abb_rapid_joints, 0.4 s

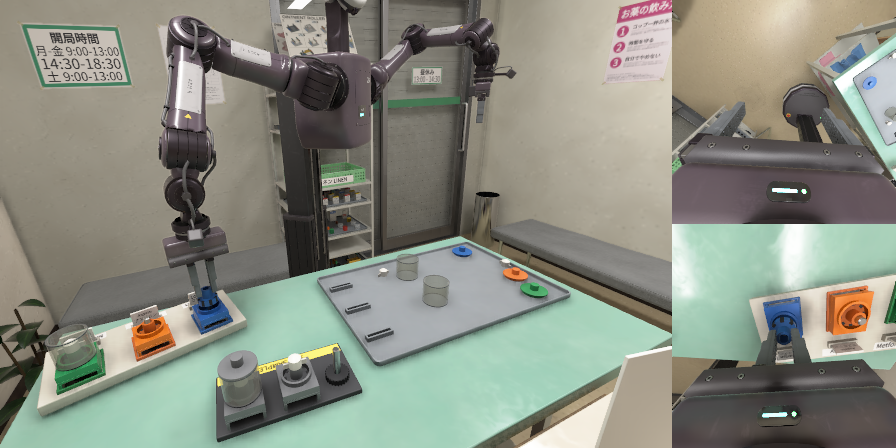R joints 63 138 -117 99 -42 13 -94, -25 -625 103, 0 0 -100, -58 -82 0, 20. L joints 144 42 -137 99 -79 36 134, 483 284 376, 0 0 -100, 0 -100 0, 110. Torso joints 847. Base. Camera 465 -1060 452, -37 86 -35, 93 38 -5
T_ROB_R: MoveAbsJ [63.1,138.5,-117.3,98.9,-42.1,13.5,-93.5], vmax, fine, tool0;
T_ROB_R: g_MoveTo 19.9;
T_ROB_L: MoveAbsJ [144.2,42.2,-136.7,99.3,-79.5,35.7,134.3], vmax, fine, tool0;
T_ROB_L: g_MoveTo 110.0;
Set_torso [847.5];
Set_base [0.0,0.0,0.0];

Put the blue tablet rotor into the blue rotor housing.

T_ROB_R: MoveAbsJ [64.0,137.4,-118.9,98.0,-41.1,13.0,-93.5], vmax, fine, tool0;
T_ROB_R: g_MoveTo 10.0;
Set_base [0.0,0.1,0.0];
